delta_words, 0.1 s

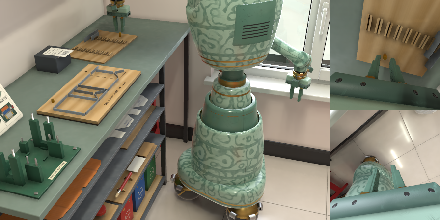R 640 1103 1912, -1 100 0, 78 1 -62, 30. L -244 801 2115, 0 100 0, -95 0 32, 24. Base. Camera 1652, -1 52 85, 100 2 0

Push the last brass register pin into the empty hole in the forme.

R right 0 L down 17 tipaway 0 B500500500
